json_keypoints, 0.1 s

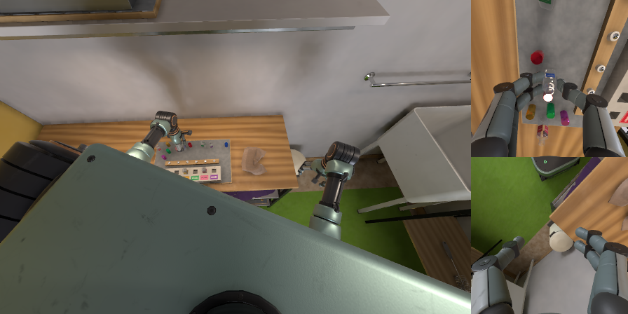R 453 -206 163, 0 0 -100, 32 95 0, 80, tips 0 -49 146, 12 48 146, -12 48 146. L 418 472 58, 0 0 -100, -88 -47 0, 16, tips 0 18 145, 12 -15 146, -12 -15 146. Base. Head 22 64. Camera 109 24 865, 40 16 -90, 37 -93 0
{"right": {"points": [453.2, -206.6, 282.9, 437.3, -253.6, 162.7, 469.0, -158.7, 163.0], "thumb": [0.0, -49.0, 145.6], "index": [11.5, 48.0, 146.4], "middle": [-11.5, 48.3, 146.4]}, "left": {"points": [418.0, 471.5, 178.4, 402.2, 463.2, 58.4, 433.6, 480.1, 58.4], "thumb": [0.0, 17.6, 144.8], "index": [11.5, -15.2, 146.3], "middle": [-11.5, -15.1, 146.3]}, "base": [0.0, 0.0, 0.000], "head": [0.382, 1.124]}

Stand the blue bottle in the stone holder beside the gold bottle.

{"right": {"points": [453.2, -206.5, 282.8, 437.3, -253.6, 162.6, 469.2, -158.5, 163.0], "thumb": [0.0, -48.8, 145.5], "index": [11.5, 48.1, 146.3], "middle": [-11.5, 48.5, 146.2]}, "left": {"points": [417.9, 471.5, 190.8, 408.7, 466.7, 70.8, 426.9, 476.5, 70.8], "thumb": [0.0, 5.6, 140.0], "index": [11.5, -6.0, 143.0], "middle": [-11.5, -6.0, 143.1]}, "base": [0.1, -0.1, -0.001], "head": [0.381, 1.124]}
